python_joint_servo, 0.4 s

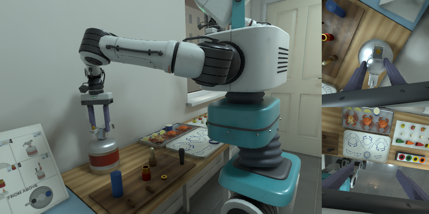R joints 166 62 -129 100 -53 115 -146, 330 -370 482, 0 0 -100, 0 -100 0, 128. L joints 105 29 -121 64 -67 76 155, 587 251 191, 0 0 -100, 81 58 0, 53. Torso joints 405. Base. Camera -166 671 441, 65 -73 -20, -75 -66 -6
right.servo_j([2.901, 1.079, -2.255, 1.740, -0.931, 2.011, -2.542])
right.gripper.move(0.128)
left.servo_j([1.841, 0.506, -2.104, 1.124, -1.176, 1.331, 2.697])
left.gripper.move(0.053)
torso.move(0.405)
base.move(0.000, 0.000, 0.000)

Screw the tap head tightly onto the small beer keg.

left.servo_j([1.825, 0.522, -2.070, 1.138, -1.207, 1.333, 2.393])
left.gripper.move(0.043)
